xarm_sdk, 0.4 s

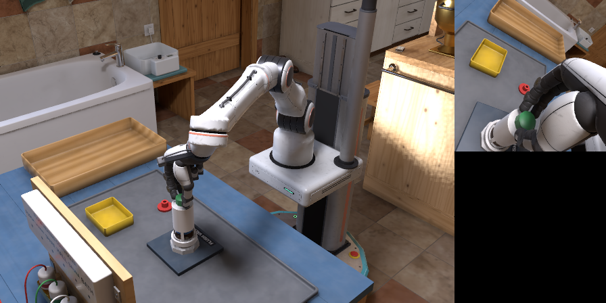R 661 144 193, -1 0 -100, -21 -98 0, 27, tips 22 41 177, 34 89 178, 9 90 178, -14 57 91, -30 56 82. Base. Camera 1261 1040 972, -55 -66 -51, -76 65 0
arm.set_servo_cartesian([661.5, 144.4, 192.8, 179.9, 0.3, -11.9])
arm.set_gripper_position(171)
arm.move_thumb(22.2, 41.1, 176.6)
arm.move_index(34.1, 89.2, 178.3)
arm.move_middle(9.2, 90.4, 178.0)
arm.move_ring(-13.8, 57.1, 91.2)
arm.move_little(-30.0, 56.1, 82.0)
base.move(0.0, 0.0, 0.0)

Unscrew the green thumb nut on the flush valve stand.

arm.set_servo_cartesian([660.7, 145.3, 194.5, 180.1, -0.2, 20.5])
arm.set_gripper_position(73)
arm.move_thumb(22.2, 58.6, 171.7)
arm.move_index(32.2, 79.5, 175.4)
arm.move_middle(8.1, 80.8, 175.1)
arm.move_ring(-13.7, 57.0, 84.9)
arm.move_little(-28.9, 57.5, 76.8)
base.move(0.1, 0.0, 0.0)
